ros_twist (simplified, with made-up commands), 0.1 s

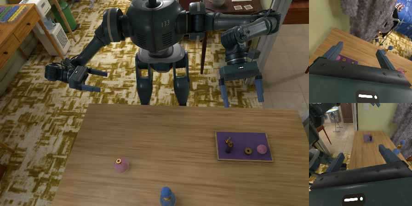R 416 -211 315, 5 97 -25, 98 1 22, 104. L 584 333 386, 80 15 -59, 18 -98 0, 100. Base. Camera 1007 136 956, -59 -13 -80, -7 99 -11

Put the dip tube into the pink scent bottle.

right_twist: {linear: {x: 0.128, y: 0.067, z: -0.101}, angular: {x: 0.09, y: 0.11, z: -0.61}}
right_gripper: {position: 0.104}
left_twist: {linear: {x: -0.006, y: -0.001, z: -0.096}, angular: {x: 0.00, y: 0.00, z: 0.00}}
left_gripper: {position: 0.060}
cmd_vel: {linear: {x: 0.000, y: 0.000}, angular: {z: 0.00}}
